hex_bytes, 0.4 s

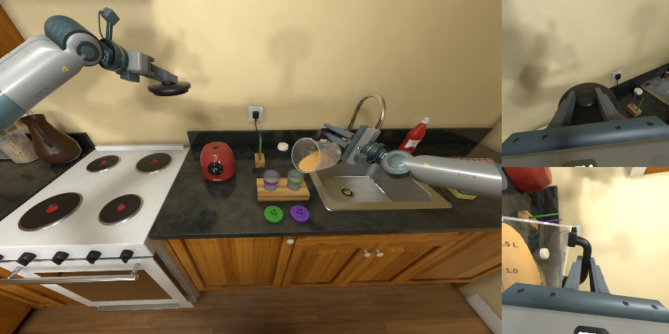R 296 291 608, -49 -1 87, 24 -96 12, 17. L -300 121 668, 29 43 86, 95 0 -32, 50. Base. Head 0 38. Camera 564, 0 62 79, 100 0 0

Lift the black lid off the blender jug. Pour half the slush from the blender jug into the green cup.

84A8157FB7F080178AFFB800800800800800800B01800800800800800
